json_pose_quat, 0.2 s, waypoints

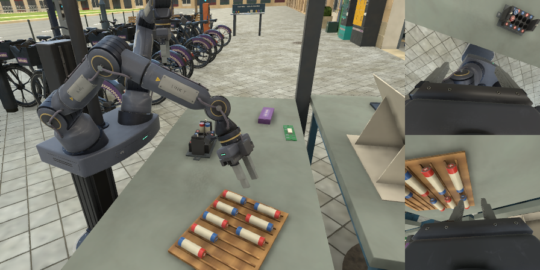R 710 -109 74, 49 -8 -87, 15 99 -1, 40. L 200 241 323, 0 -1 -100, 48 -88 1, 110. Base. Camera 895 -699 529, -44 78 -45, 88 47 -4
{"right": {"position": [0.710, -0.109, 0.074], "rotation": [0.254, 0.074, 0.964, -0.022], "gripper": 0.040}, "left": {"position": [0.200, 0.241, 0.323], "rotation": [0.003, 0.969, 0.247, 0.000], "gripper": 0.110}, "base": [0.000, 0.000, 0.000]}

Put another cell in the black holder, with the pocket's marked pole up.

{"right": {"position": [0.739, -0.138, 0.058], "rotation": [0.316, 0.052, 0.947, -0.017]}}
